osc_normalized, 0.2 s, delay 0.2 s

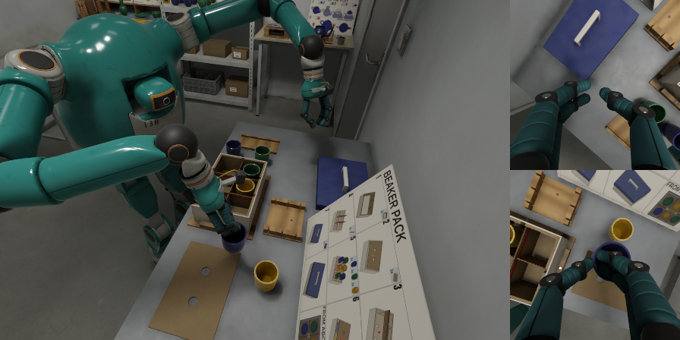R 562 -177 158, 32 19 -93, 70 -71 10, 2, tips 0 -9 145, 12 9 147, -12 10 146. L 558 308 184, 30 -8 -95, -52 -85 -9, 12, tips 0 15 146, 12 -14 146, -12 -14 147. Base. Camera 792 -453 645, -39 63 -67, 83 55 3

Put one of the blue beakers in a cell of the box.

[-0.160, 0.234, 0.025, -0.001, -0.003, 0.108, 1.00, 0.000, 0.000, 0.000, 0.000, 0.000, 0.000, 0.000, 0.000, 0.000, 0.000, 0.000, 0.000, 0.000, 0.000, 0.000, 0.81, 0.000, 0.000, 0.000, 0.000, 0.000, 0.000, 0.000, 0.000, 0.000, 0.000, 0.000, 0.000]
